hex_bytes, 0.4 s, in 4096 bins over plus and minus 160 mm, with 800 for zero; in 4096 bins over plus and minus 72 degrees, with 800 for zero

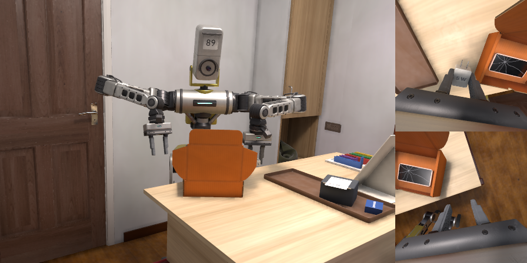R -146 370 1335, 14 95 -28, -89 0 -45, 45. L 255 389 1314, 0 100 1, -100 1 -5, 33. Base. Camera 507, 1 20 98, 100 -4 0

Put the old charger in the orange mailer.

8008008008008008009788A4C7C84F7FF801809BB8800800800
